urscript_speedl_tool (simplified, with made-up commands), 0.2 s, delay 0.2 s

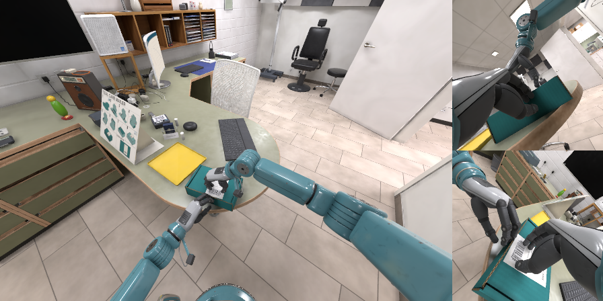R -40 547 337, -2 100 1, -93 -3 37, 37, tips 14 20 125, 21 71 125, 4 72 125. L -67 578 284, 52 60 61, -22 79 -58, 15, tips 15 -32 124, 21 -61 125, 5 -62 125. Base. Camera 1376, 0 70 72, 100 0 0

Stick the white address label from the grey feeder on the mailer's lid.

right: speedl(in_tool([0.000, 0.000, 0.002, 0.00, 0.00, 0.00]), a=5)
right: rq_move(163)
right: set_thumb([0.000, 0.000, 0.000])
right: set_index([0.000, 0.000, 0.000])
right: set_middle([0.000, 0.000, 0.000])
left: speedl(in_tool([0.000, 0.000, 0.000, 0.00, 0.00, 0.00]), a=5)
left: rq_move(213)
left: set_thumb([0.000, 0.000, 0.000])
left: set_index([0.000, 0.000, 0.000])
left: set_middle([0.000, 0.000, 0.000])
set_base([0.000, 0.000, 0.00])
